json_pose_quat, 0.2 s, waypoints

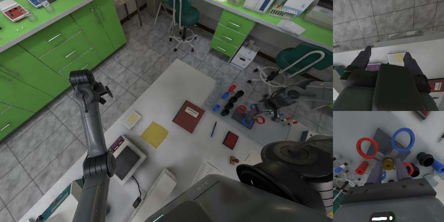R 136 -659 124, 0 0 -100, 42 91 0, 39. L 662 145 228, 14 10 -98, 4 -99 -10, 94. Camera 208 -28 813, 31 -18 -93, -50 -86 0
{"right": {"position": [0.136, -0.659, 0.124], "rotation": [0.000, 0.213, 0.977, -0.002], "gripper": 0.039}, "left": {"position": [0.662, 0.145, 0.228], "rotation": [0.051, -0.996, -0.016, -0.070], "gripper": 0.094}}

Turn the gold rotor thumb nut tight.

{"right": {"rotation": [-0.005, -0.021, 1.000, -0.005]}}
